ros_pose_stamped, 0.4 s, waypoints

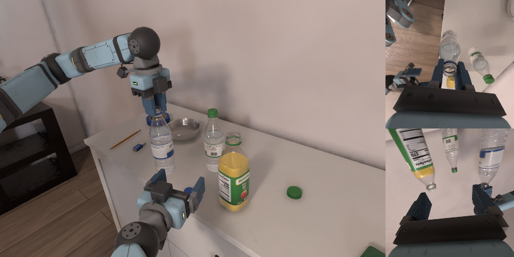R 525 300 161, 43 90 0, -90 43 0, 88. L 464 494 264, 0 0 -100, 70 71 0, 26. Camera 574 -153 538, -2 88 -47, 100 -3 -9
right_pose: {position: {x: 0.5246, y: 0.2998, z: 0.1606}, orientation: {x: -0.378, y: 0.597, z: 0.380, w: 0.597}}
right_gripper: {position: 0.0883}
left_pose: {position: {x: 0.4639, y: 0.4942, z: 0.2644}, orientation: {x: 0.378, y: 0.926, z: 0.001, w: 0.000}}
left_gripper: {position: 0.0256}

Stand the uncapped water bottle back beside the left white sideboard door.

right_pose: {position: {x: 0.5250, y: 0.3000, z: 0.1607}, orientation: {x: -0.378, y: 0.601, z: 0.377, w: 0.594}}
left_pose: {position: {x: 0.4332, y: 0.5386, z: 0.2518}, orientation: {x: 0.269, y: 0.963, z: -0.001, w: -0.001}}
left_gripper: {position: 0.0208}
